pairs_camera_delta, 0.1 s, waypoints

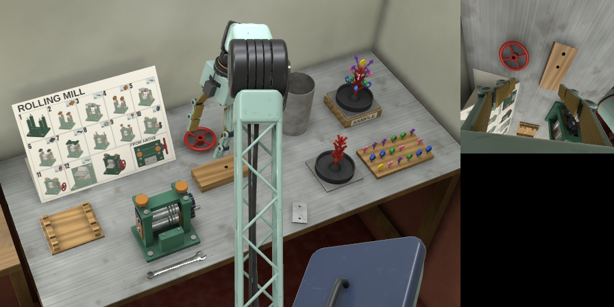R -72 -43 2047, -29 77 56, 59 61 -54, 122. Base. Camera 1611, 4 -67 -74

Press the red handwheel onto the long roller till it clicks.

position x=-2 y=-9 z=+33 rotation rx=-4.0 ry=+9.1 rz=+24.1 | base forward=+0 left=+0 turn_left=+0.1
